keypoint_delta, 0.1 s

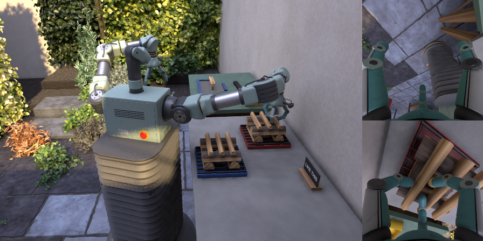R 462 665 1263, 0 100 0, -100 0 -1, 42, tips 0 -29 133, 25 14 133, -25 14 133. L -196 561 1678, 0 100 0, 100 0 -5, 142, tips 0 82 147, 71 -41 147, -71 -41 147. Base. Camera 1624, -2 46 89, 100 4 0

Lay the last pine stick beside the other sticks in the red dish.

R481455493533500501468500500t500479513i517510512m483510512 L500500500500500500500500500 B500500500
